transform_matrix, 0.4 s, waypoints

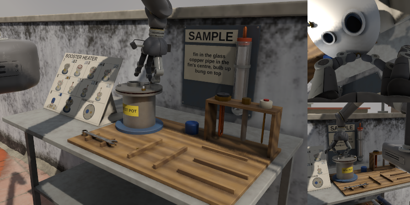R 722 233 181, -7 6 -100, 40 92 3, 13, tips 0 -19 158, 30 120 161, 0 17 160, -30 122 159. Base. Camera -30 -565 385, 67 70 -26, 72 -69 0
matrix: -0.914 0.400 -0.066 0.722 0.397 0.916 0.060 0.233 0.084 0.029 -0.996 0.181; gripper: 0.013; thumb: 0.000 -0.019 0.158; index: 0.030 0.120 0.161; middle: 0.000 0.017 0.160; ring: -0.030 0.122 0.159
base: 0.000 0.000 0.000

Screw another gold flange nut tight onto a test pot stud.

matrix: -0.911 0.407 -0.067 0.722 0.403 0.913 0.059 0.234 0.085 0.027 -0.996 0.180; gripper: 0.007; thumb: 0.000 -0.015 0.158; index: 0.030 0.125 0.157; middle: 0.000 0.013 0.160; ring: -0.030 0.125 0.157
